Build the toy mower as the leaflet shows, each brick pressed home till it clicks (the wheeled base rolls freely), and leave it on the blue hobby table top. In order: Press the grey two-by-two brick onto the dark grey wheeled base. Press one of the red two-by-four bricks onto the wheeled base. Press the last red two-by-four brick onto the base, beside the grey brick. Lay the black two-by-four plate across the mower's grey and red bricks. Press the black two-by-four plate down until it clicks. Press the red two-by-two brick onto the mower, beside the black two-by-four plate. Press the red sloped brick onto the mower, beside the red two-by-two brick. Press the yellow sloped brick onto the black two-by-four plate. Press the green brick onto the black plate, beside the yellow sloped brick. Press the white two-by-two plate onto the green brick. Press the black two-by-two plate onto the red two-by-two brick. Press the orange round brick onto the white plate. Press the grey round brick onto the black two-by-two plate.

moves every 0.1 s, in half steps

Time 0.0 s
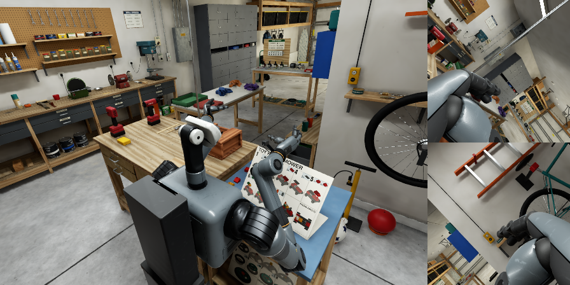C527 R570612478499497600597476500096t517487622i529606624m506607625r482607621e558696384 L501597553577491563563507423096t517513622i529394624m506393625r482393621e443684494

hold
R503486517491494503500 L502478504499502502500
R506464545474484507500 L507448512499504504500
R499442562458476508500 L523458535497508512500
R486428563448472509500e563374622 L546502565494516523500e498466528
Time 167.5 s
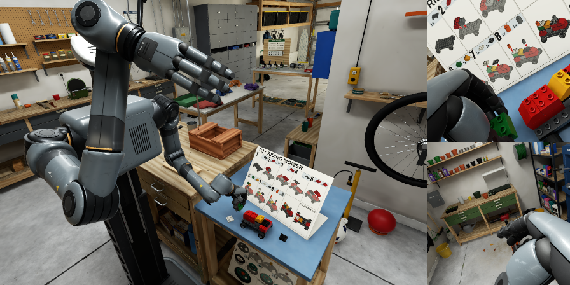C527 R495521360574557534542500409096t517487622i529606623m506607625r482607621e427579343 L521690449499600501435500424026t516478623i525435625m506434625r486458556e439644496

L599474436
L601476436498498499500
L597482438498498499500
L579502447
L557522461
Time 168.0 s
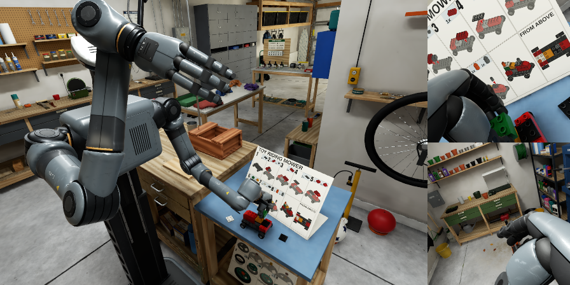C527 R495521360574557534542500409096t517487622i529606623m506607625r482607621e427579343 L545688433498600500437499422026t516478623i525435625m506434625r486458556e462644477

L530522481501500498500
hold
L499500502
L499498502498500499500
Lt504476494i499514496m500511496
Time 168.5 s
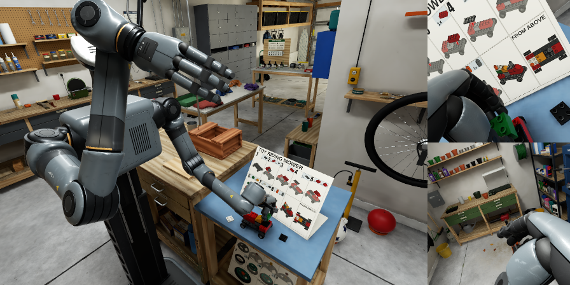C527 R495521360574557534542500409096t517487622i529606623m506607625r482607621e427579343 L547689432499600500437500422026t516478623i525435625m506434625r486458556e465643474

L498506499498500496500t505464487i498520493m500517493r500500501
L498512499497500493500t506459483i498523491m500519491
L497522501497500493500t506458483i498524491m500520491r500499500
L499526502e499500509
L498522503t506458482i498524490
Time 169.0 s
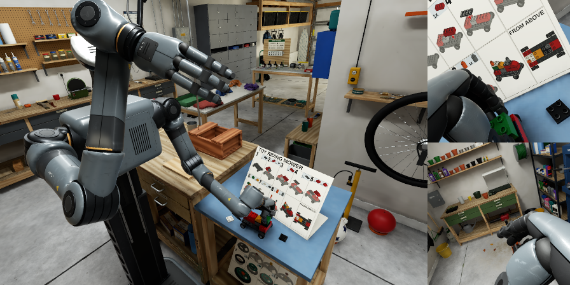C527 R495521360574557534542500409096t517487622i529606623m506607625r482607621e427579343 L547694431503600499437501422025t517477624i525436625m506436625r486457557e464644475

L499514502
hold
L500502500
hold
hold
L499500502500502500500
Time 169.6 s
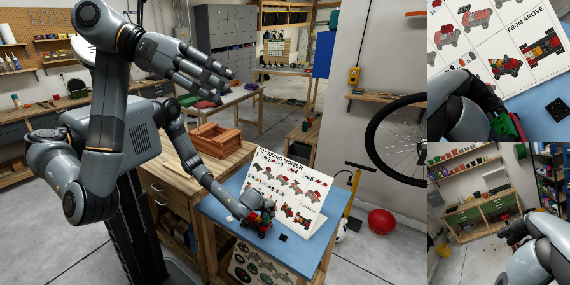C527 R495521360574557534542500409096t517487622i529606623m506607625r482607621e427579343 L547696432503600499437501422025t517477624i525436625m506436625r486457557e464644476

L499500502500504500500
L499504502
L500506500
L500508500
L500510500
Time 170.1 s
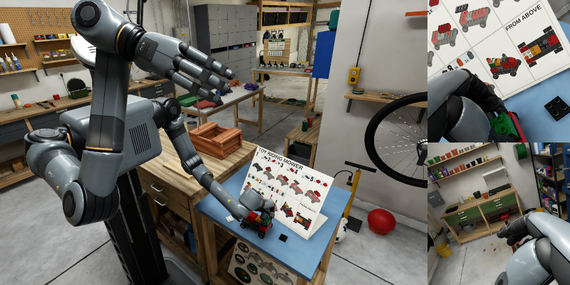C527 R495521360574557534542500409096t517487622i529606623m506607625r482607621e427579343 L547697432503600499436501423025t517477624i525436625m506436625r486457557e464644476

L500512500
L499514502
L499518502
L499522502
hold
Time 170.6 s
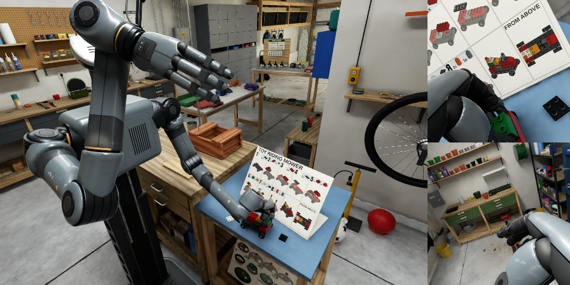C527 R495520360575557534542500409096t517487622i529606623m506607625r482607621e427579343 L547698432504600498436501423025t517477623i525436625m506436625r486457557e464644476

hold
L499508502
L499502502
L499500502
hold
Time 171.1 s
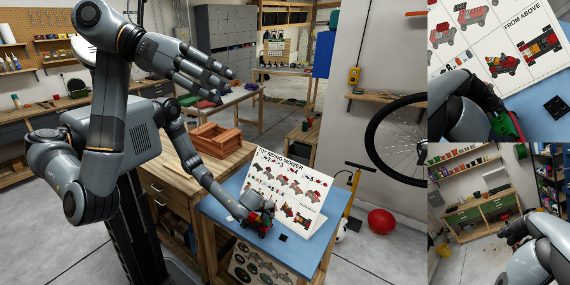C527 R495521360574557534542500409096t517487622i529606623m506607625r482607621e427579343 L547698432503600498436501423025t517477624i525436625m506436625r486457557e463644476

hold
hold
hold
Lt502477494i499513496m500510496
Lt500499500i500501500m500501500
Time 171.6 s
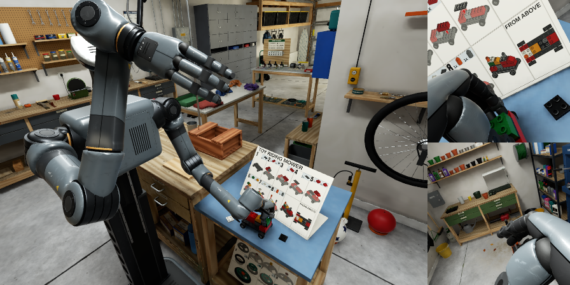C527 R495521360574557534542500409096t517487622i529606623m506607625r482607621e427579343 L547698432503600499436501423026t517478624i525436625m506435625r486457557e463644476

Lt500501500i500499500m500499500
Lt500501500i500499500m500499500
Lt500501500i500498500m500498500
Lt500502500i500498500m500497500
Lt500506499i501490499m500492499r500502504
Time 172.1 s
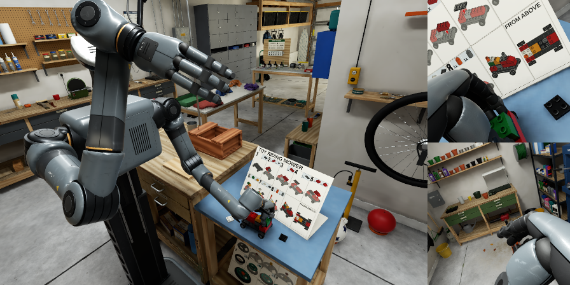C527 R495521360574557534542500409096t517487622i529606623m506607625r482607621e427579343 L547698432503600499436501423033t517481624i525432626m506431625r486457557e463644476

Lt500508499i501488499m500489499r500503506
Lt500503500i501491499m500492500r500502507
Lr500501505
Lr500500504
Lt500499500
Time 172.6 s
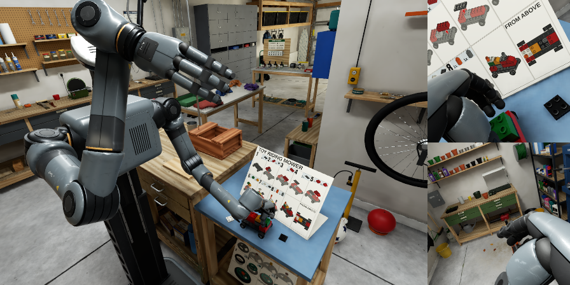C527 R495521360574557534542500409096t517487622i529606623m506607625r482607621e427579343 L547698432503600499436501423047t517485624i526421624m506422625r487460566e463644476

L500492500t500499500
L501476498i500501500
L500460500
L500450500
L500458500
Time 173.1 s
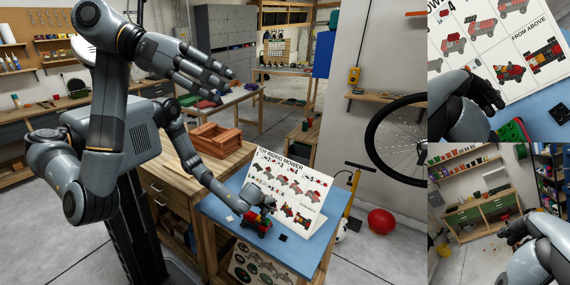C527 R495521360574557534542500409096t517487622i529606623m506607625r482607621e427579343 L547689432503600498436501423046t517485624i526422624m506422625r487460566e463644476

hold
L500496500
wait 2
Lt500501500i500498500m500501500
Lt500507501i501492502m500510495
Lt500517501i502482502m500525480
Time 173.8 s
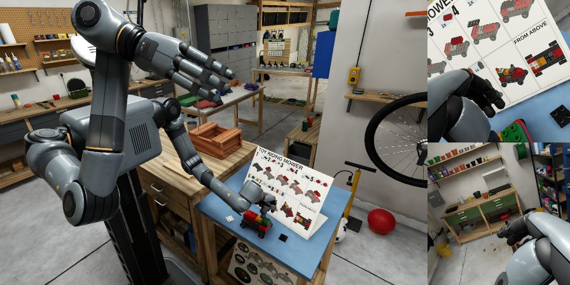C527 R495521360574557534542500409096t517487622i529606623m506607625r482607621e427579343 L547688432503600499436501423048t517487624i527419625m506425623r487460566e463644476

Lt500523499i502479499m500531462
Lt501520497i502483497m500520463
Lt500512497m500509476
Lm500501488
Lm500501494
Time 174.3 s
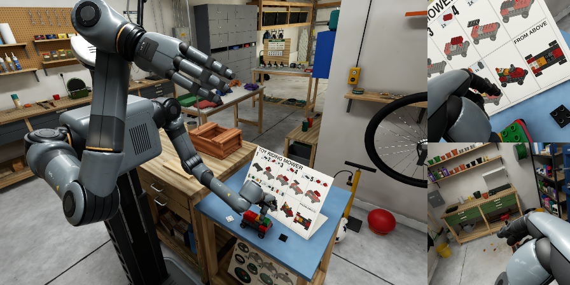C527 R495521360574557534542500409096t517487622i529606623m506607625r482607621e427579343 L547688432503600499436501423070t517512622i529395624m506456579r487460566e463644476

Lt500501500m500500496
L496500502t500490502i500502501
L473500515500504500500t500484502i499508501
L447502532501510503500t500484497i499511501e458508551
L425514546501516503500t500488493i499510500e438506574
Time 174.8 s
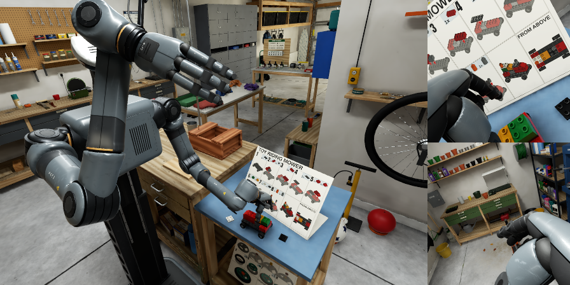C527 R495521360574557534542500409096t517487622i529606623m506607625r482607621e427579343 L541688435502600499433501426052t517498623i528403626m506456575r487460566e459645481

L411526556501520503500t500489486i499507498e423498586
L405532559501524503500t500489487i499508492e414488592
L403534558502526501500t500496493i499511486e416478593
L404536556502524501500t500497497i499511486e421468589
L410538555501522503500t500498499i500504499e430460583
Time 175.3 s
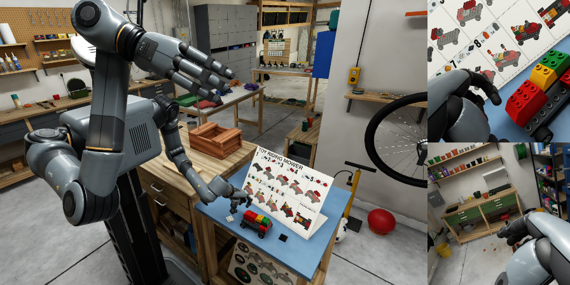C527 R495521360574557534542500409096t517487622i529606623m506607625r482607621e427579343 L517696450501600500419501441030t517485609i527421612m506456575r487460566e437641505

L427542545501518503500t501488497i500508502m500500498r500500498e447462563
L446544534502512501500t500499499i500502497m500500501r500500501
L472530517i500499494m500500501r500500501
Li500497496m500500501
Li500500499
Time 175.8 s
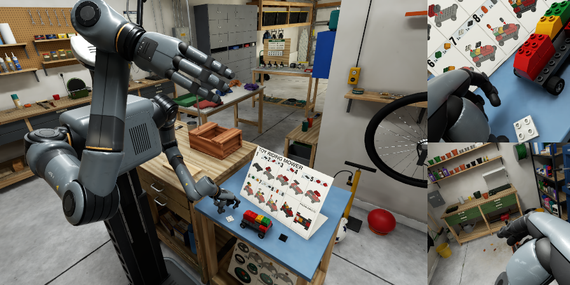C527 R495521360574557534542500409096t517487622i529606623m506607625r482607621e427579343 L504705458500600500414500449026t517482607i527423609m506456575r487460567e429635515

hold
L501504498
L504522493
L507542486500502500500
L507552486
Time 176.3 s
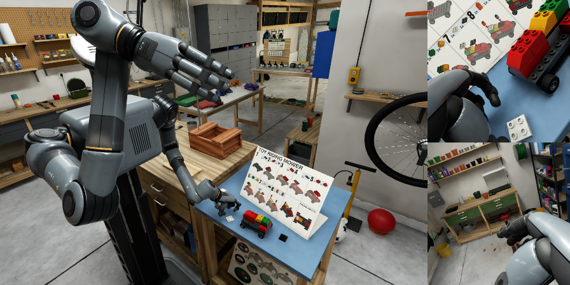C527 R495521360574557534542500409096t517487622i529606623m506607625r482607621e427579343 L505709456500600500414500450026t517483607i527425609m506456575r487460567e431636512

L504550491
L502536497
L500518500
L499506502
hold
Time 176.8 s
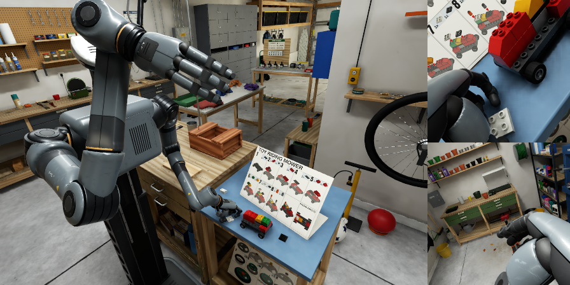C527 R495521360574557534542500409096t517487622i529606623m506607625r482607621e427579343 L506717455500600500413500450026t517483607i527425609m506456575r487460567e432638510

hold
hold
Lt500498500i500503500
Lt500495500i499505500
hold
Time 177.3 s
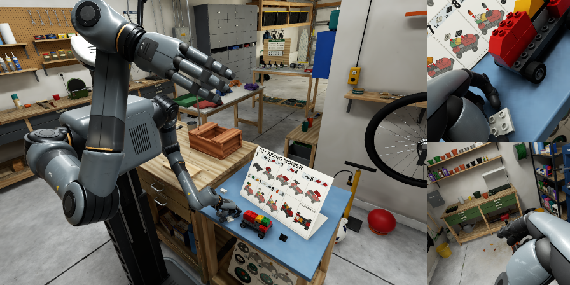C527 R495521360574557534542500409096t517487622i529606623m506607625r482607621e427579343 L506717455500600500413500450021t517480607i526428609m506456575r487460567e432638510

Li499505500
Lt500498500i499505500
Lt500498500i500505500
Lt500498500i500505500
Lt500499500i500502499m500500499
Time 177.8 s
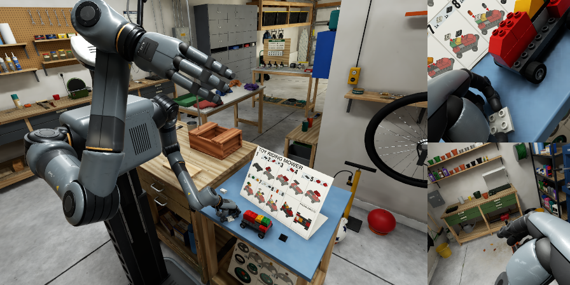C527 R495521360574557534542500409096t517487622i529606623m506607625r482607621e427579343 L506717455500600500413500450016t517477608i526434609m506456575r487460567e432638510

L498502499t501495498i500505497m500500497r500500497
Lt501490497i499509495
Lm500500497r500500497
L500500500t501489497i499512495m500500497r500500497
Lm500500497r500500497
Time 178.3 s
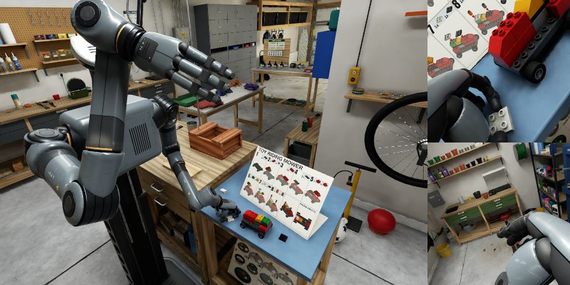C527 R495521360574557534542500409096t517487622i529606623m506607625r482607621e427579343 L506717455500600500413500450014t517475608i526434609m506456570r487459562e432638510

Lm500500497r500500497
Lm500500497r500500497
hold
Lm500500497r500499497
L500494500
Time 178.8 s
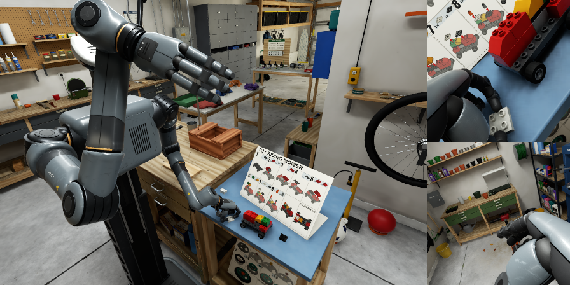C527 R495521360574557534542500409096t517487622i529606623m506607625r482607621e427579343 L506717455500600500413500450014t517475608i526434609m506456566r487459558e432638510

L504468498500498500500
L513440495500494500500m500499498r500499499
L530420484500486500500
L549414470500478500500e526522457
L566422460500472500500e550532433
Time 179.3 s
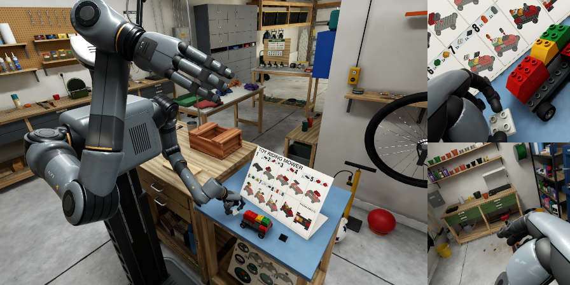C527 R495520361574557534542500409096t517487622i529606623m506607625r482607621e427579343 L514699451500600500420500440009t517473607i525438607m506455564r486458556e433640506

L579436454502468501500t503488495i499512495e570534417
L587448450502466501500i499508497e591526415
L591458448502466501500e603512415
L593474447500466500500t502490496i499509496e600500408
L590492449501470498500t503489496i499510496
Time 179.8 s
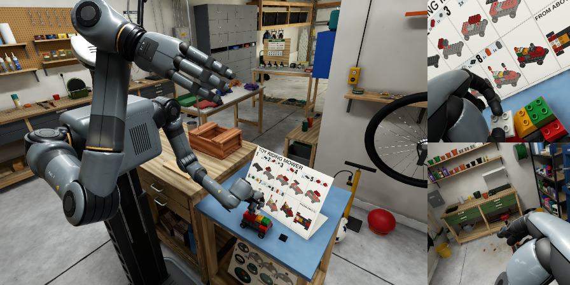C527 R495521360574557534542500409096t517487622i529606623m506607625r482607621e427579343 L537688437499600500443499418007t515471607i525440608m506455564r486458556e457645483

L567522461501480498500
L540542476500488500500t504489496i499511495
L518534491
Lt504488495i499512494
hold
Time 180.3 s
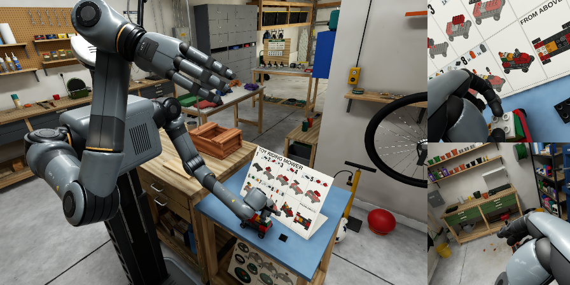C527 R495521360574557534542500409096t517487622i529606623m506607625r482607621e427579343 L545695432499600500449500414006t515471608i525441609m506455564r486458556e466643472

hold
L497500501497494493500
L499502502493486488500t504487494i499512493
L498502503493484486500
L498500503491484484500
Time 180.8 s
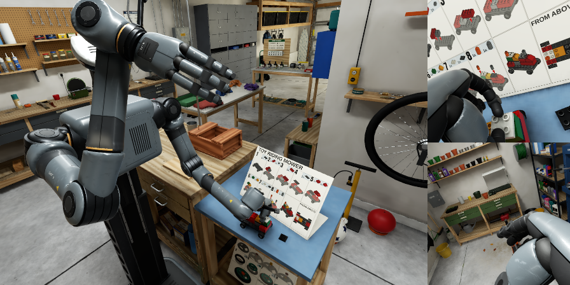C527 R495521360574557534542500409096t517487622i529606623m506607625r482607621e427579343 L545695433507600496457500410006t515471608i525441609m506455564r486458556e464644472

L498500503491486484500
L496500502492486487500
L497500501496492492500
hold
hold
hold
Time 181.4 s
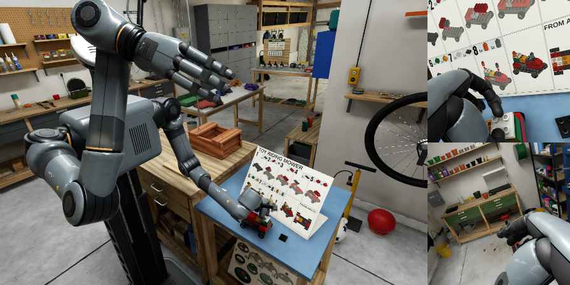C527 R495521360574557534542500409096t517487622i529606623m506607625r482607621e427579343 L545695433515599492464498407006t515471608i525441609m506455564r486458556e461645473

L502498501502498501500
L502498501503496499500
hold
L501502498500498500500
L500506500t505487495
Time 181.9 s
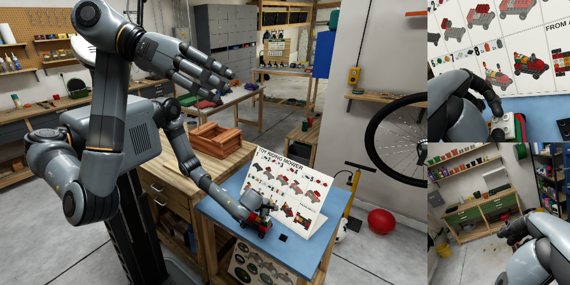C527 R495521360574557534542500409096t517487622i529606623m506607625r482607621e427579343 L545695433515599494466499406006t515471608i525441609m506455564r486458556e461644472

L500510500
hold
hold
hold
hold
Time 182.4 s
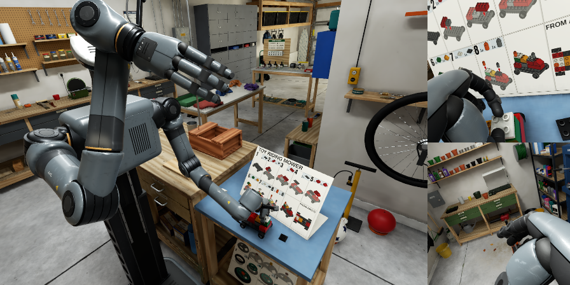C527 R495521360574557534542500409096t517487622i529606623m506607625r482607621e427579343 L545695433516599494467499406006t515471608i525441609m506455564r486458556e461644471

L499500502
L499496502
L500494500
L500494500t506487495i499513492
L498496499
